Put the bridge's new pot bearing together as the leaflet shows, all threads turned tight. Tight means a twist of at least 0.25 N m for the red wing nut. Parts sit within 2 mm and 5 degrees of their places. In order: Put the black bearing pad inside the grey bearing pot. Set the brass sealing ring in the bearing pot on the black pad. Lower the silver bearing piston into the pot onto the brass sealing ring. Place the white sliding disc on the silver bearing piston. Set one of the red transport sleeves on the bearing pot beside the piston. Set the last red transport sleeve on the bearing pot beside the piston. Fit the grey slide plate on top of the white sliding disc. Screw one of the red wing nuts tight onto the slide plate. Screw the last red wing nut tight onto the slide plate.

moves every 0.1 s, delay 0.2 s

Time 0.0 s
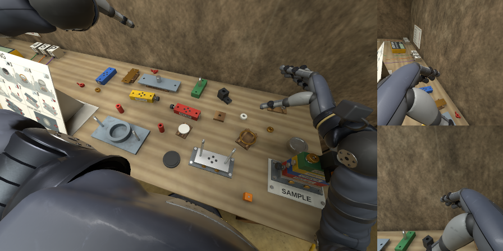C557 R557568322447553566549456575096t515488623i521606624m504606625r487607622l472604602e595620231 L447541361526560576588518455096t515512623i521394624m504394625r487393622l472396602e380521292

hold
R500498500 L500498500
R500493500e500493500 L500492500e500493500
R500485500e500485499 L500485500e500485500
R500478499e500479500 L500478499e500479500
R500474499e501476504 L500474499e500476499
R500474500e501476504 L500474500e500476499
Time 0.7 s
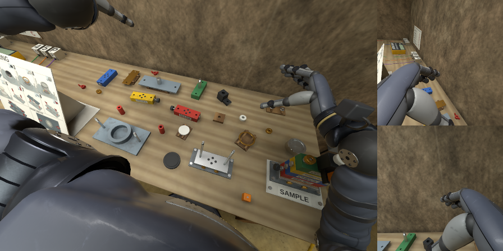C557 R557568322447553566549456575096t515488623i521606624m504606625r487607622l472604602e595621231 L447541361526560576588518456096t515512623i521394624m504394625r487393622l472396602e380522292

R500476500e501477502 L500476500e500477499
R500479500e500478500 L500479500e500478500
R500479500e500479499 L500479500e500479500
R500479500e500479500 L500479500e500479500
R500480500e500480499 L500480500e500480500
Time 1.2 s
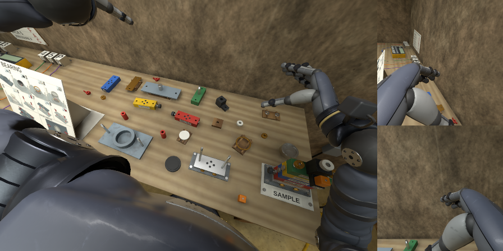C557 R557567322447554566549456575096t515488623i521606624m504606625r487607622l472604602e595620233 L447539361526560576588518456096t515512623i521394624m504394625r487393622l472396602e380522291

R500479500e500479500 L500479500e500479500
R500479500e500479500 L500479500e500479500
R500480500e499480498 L500480499e500480501
R500485500e498482493 L500485499e500482502
R500492500e498489493 L500492500e500489502
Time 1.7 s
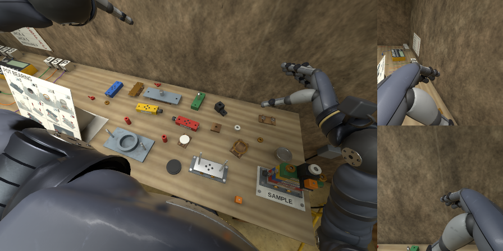C557 R557567322447554566549456575096t515488623i521606624m504606625r487607622l472604602e595620233 L447539361526560576588518456096t515512623i521394624m504394625r487393622l472396602e380522291

Re499497497
hold
hold
hold
hold
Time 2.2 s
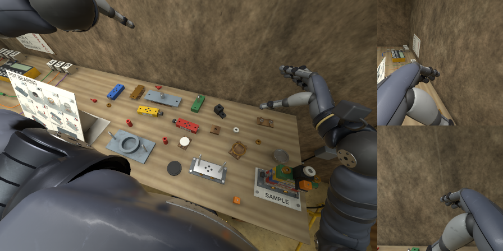C557 R557569322447554566549456575096t515488623i521606624m504606625r487607622l472604602e594620231 L447541361526560575588518455096t515512623i521394624m504394625r487393622l472396602e380522292

Lm500503500
Li498500500m500520498r500513502l500503502
Li496500500m500547483r501546492l502524507
Li495500500m502555459r502561468l506556494
Lm503539454r502549450l507561465
R500500499 Li498500500m502515468r502521458l504537454
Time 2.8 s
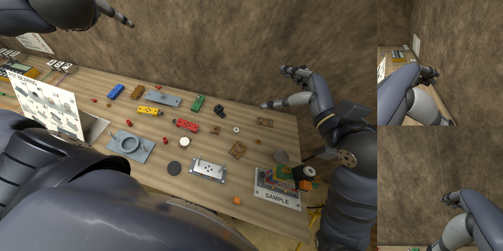C557 R557569322447553566549456575096t515488623i521606624m504606625r487607622l472604602e595620231 L447541361526560576588518456091t515512623i519394624m504418622r488412623l472403606e380522292

Ll501509465
Lm500500496l500500488
Lt500499500i500502500r500499495l501499495
L501494500t500495501i500504501
L501485500t500494501i500505501
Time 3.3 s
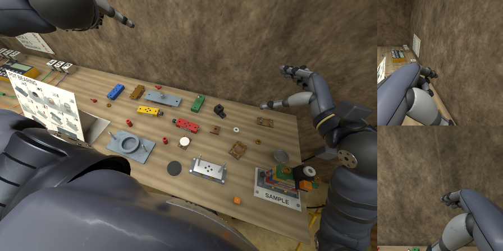C557 R557569322447553566549456575096t515488623i521606624m504606625r487607622l472604602e595620231 L447541361526560576588518456072t515512623i515395624m506456575r490460571l478462562e380522292

L500476499501504502500t500494502i500506502r500500498
L499469499501510505500t500487502i500514502m500500498r500500497l500500498
L498466500502516507500t500497500i500503500m500501500r500500499l500500499
L497465501503521510500t500490501i500510501m500500499r500500499l500500499
L500466501504524512500t499505499i499495499
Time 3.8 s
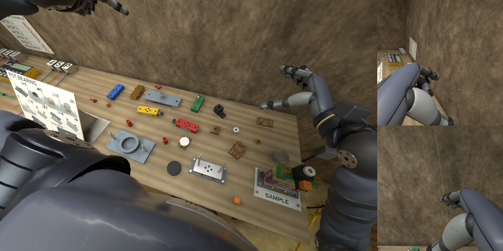C557 R557569322447553566549456575096t515488623i521606624m504606625r487607622l472604602e594620231 L447532361529561574584521450058t515504625i516405626m506456574r490460566l479461559e379522290

R500500501 L505468499504525512500t500503499m500500501r500500501l500500501
L510483496504523511500m500500501
L515500493503521510500e522561549
L519513493503520510500e528559547
L518522494503521511500
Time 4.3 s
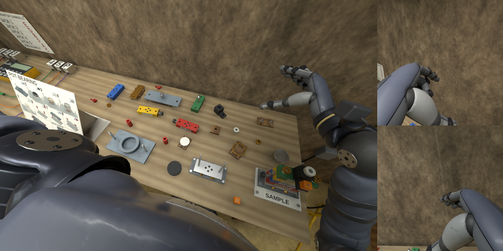C557 R557569322447554566549456575096t515488623i521606624m504606625r487607622l472604602e595620231 L449516360546564562552538423057t515502625i515404626m506456574r490460566l479461559e376544297

L516526492503523512500
L516527491504524512500
L516527491504524512500
L517528491503525512500
L517528492503525512500
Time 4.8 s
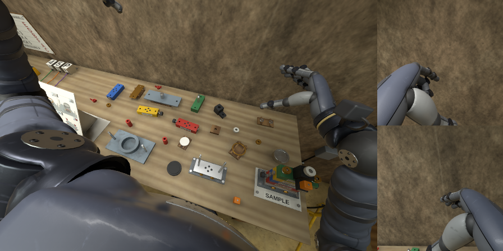C557 R557568322447554566549456575096t515488623i521606624m504606625r487607622l472604602e595620231 L458527355554571545509549413058t515503624i515404626m506456574r490460566l478461559e391574314

L518527493504525512500
L518527492504525512500
L518527492503525512500
L518527492503524512500
L518527492503524512500
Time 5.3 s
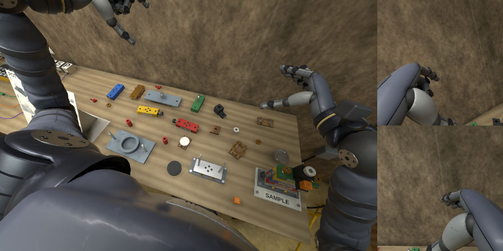C557 R557568322447554566549456575096t515488623i521606624m504606625r487607622l472604602e595620231 L467542350554580525460551424058t515503624i515404626m506456574r490460566l478461559e399589313

L518528492503525512500
L517528491503525511500
L516528490504525511500e509504504
L515528489504525512500e509502506
L514528488504524512500e508500507
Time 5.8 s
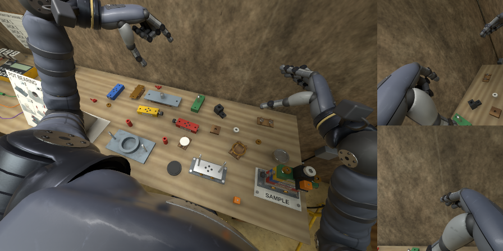C557 R557568322447554566549456575096t515488623i521606624m504606625r487607622l472604602e595620231 L477557345542590508421541454058t515503624i515404626m506456574r490460566l478461559e402593313

L513528487503524512500e508500507
L511529486503525512500
L509529485504525512500e505497506
L508529484504524511500e499492505
L506528483503524511500e497489506
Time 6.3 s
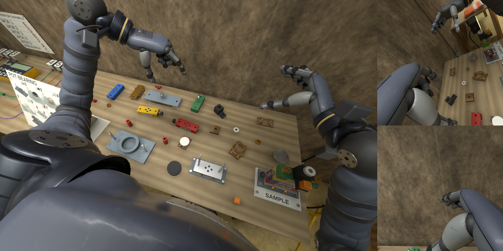C557 R557569322447554566549456575096t515488623i521606624m504606625r487607622l472604602e594620231 L483573338523597499403523498058t515503624i515404626m506456574r490460566l478461559e406593317

L504529482503523511500e497488506
L502529481502518509500e496495500
L500528480501512506500e495504493
L498528480e491510486
L497528480
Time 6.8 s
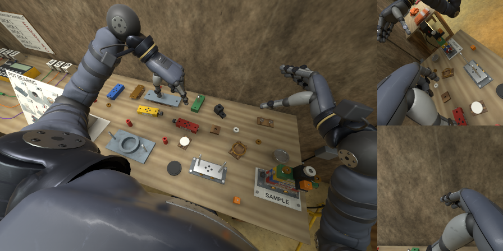C557 R557568322447554566549456575096t515488623i521606624m504606625r487607622l472604602e594620231 L485589329502600499408502539058t515503624i515404626m506456574r490460566l478461559e405589319

L497528480501500500500
L498527480
L499528480
L498528481
L498528481
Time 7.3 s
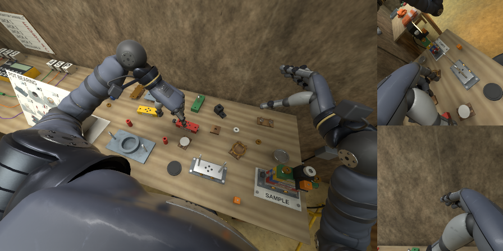C557 R557568322447554566549456575096t515488623i521606624m504606625r487607622l472604602e595620231 L484604319500600500410499544058t515503624i515404626m506456574r490460566l478461559e399594310

L498528480
L498528480
L497528480e491507476
L497528481
L498528481
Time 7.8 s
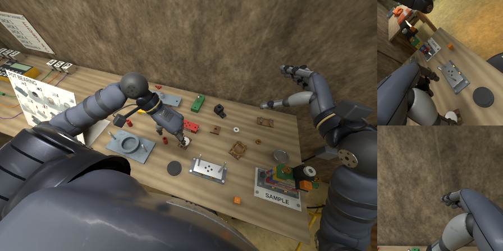C557 R557568322447554566549456575096t515488623i521606624m504606625r487607622l472604602e595620231 L483619308500600500410500543058t515503624i515404626m506456574r490460566l478461559e393597298

L498529482
L499530484
L499531487
L499532489
L499533494e500508482
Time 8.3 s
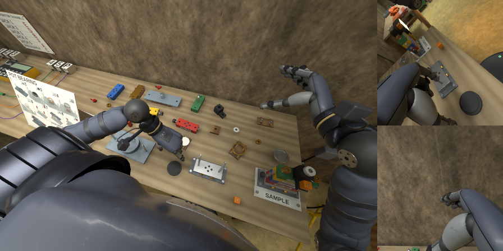C557 R557569322447554566549456575096t515488623i521606624m504606625r487607622l472604602e595620231 L482635299500600500410500544058t515503624i515404626m506456574r490460566l478461559e389600286

L499533498e503510485
L500530499
L500525500
L500518500
L500512500
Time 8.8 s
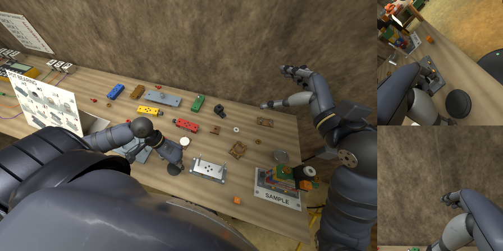C557 R557568322447554566549456575096t515488623i521606624m504606625r487607622l472604602e595620231 L481652296500600500410500543058t515503624i515404626m506456574r490460566l478461559e389604278

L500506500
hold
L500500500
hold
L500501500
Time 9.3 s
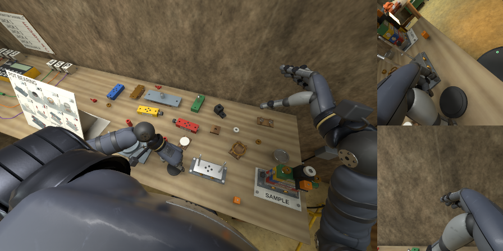C557 R557568322447554566549456575096t515488623i521606624m504606625r487607622l472604602e595620231 L481658296500600500410500543058t515503624i515404626m506456574r490460566l478461559e390605277

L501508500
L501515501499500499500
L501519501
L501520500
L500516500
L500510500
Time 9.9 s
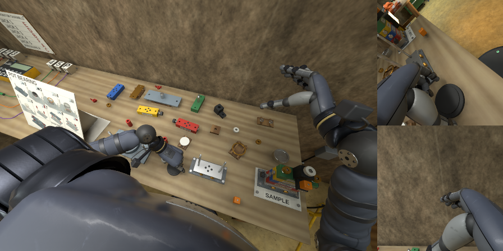C557 R557568322447554566549456575096t515488623i521606624m504606625r487607622l472604602e595620231 L482664296501600499410501544058t515503624i515404626m506456574r490460566l478461559e391607276

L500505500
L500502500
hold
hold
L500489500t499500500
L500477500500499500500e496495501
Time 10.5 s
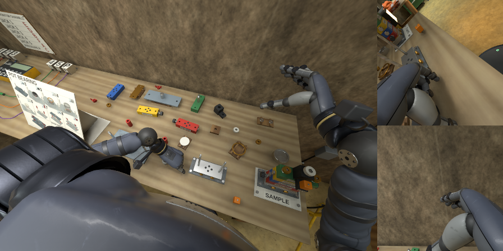C557 R557568322447553566549456575096t515488623i521606624m504606625r487607622l472604602e595620231 L482668296500600500410501543058t516503624i515404626m506456574r490460566l478461559e392608275

L500466500500490500500
L500461502500480500500
L501464510500475501500
L503473521500474501500
L505487532500474500500e510513492
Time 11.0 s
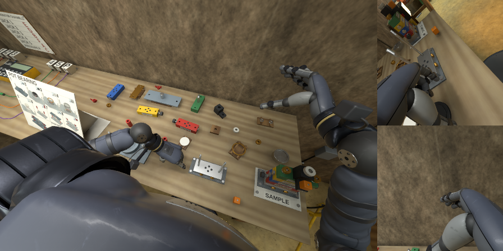C557 R557569322447553566549456575096t515488623i521606624m504606625r487607622l472604602e595620231 L482653297500600500403501526058t515503624i515404626m506456574r490460566l478461559e388605273

L506500537500475500500e516519491
L504514525500478500500
L501523509501482500500
L500523500501489500500
L500516498
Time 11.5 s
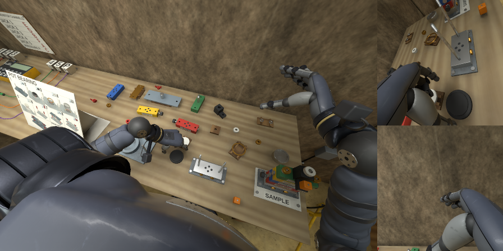C557 R557569322447554566549457575096t515488623i521606624m504606625r487607622l472604602e594620230 L484652311500600499402500482058t515503624i515404626m506456574r490460566l478461559e393611268

L500509500
hold
hold
hold
hold
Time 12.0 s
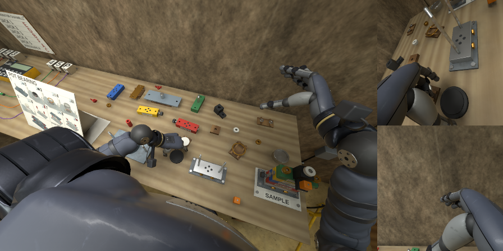C557 R557569322447554566549456575096t515488623i521606624m504606625r487607622l472604602e594620231 L484658311500600500403500475058t515503624i515404626m506456574r490460566l478461559e395613262

hold
L500508500
L499516499500500501500
L499520499
L500519499
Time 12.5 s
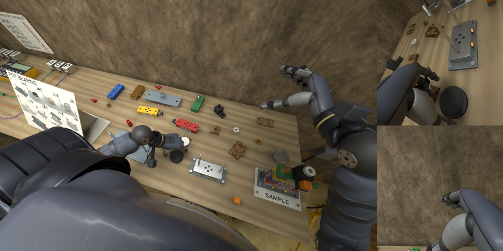C557 R557569322447554566549456575096t515488623i521606624m504606625r487607622l472604602e594620231 L484660311500600500403500476058t515503624i515404626m506456574r490460566l478461559e395613262

L500515500
L500511500
hold
hold
hold
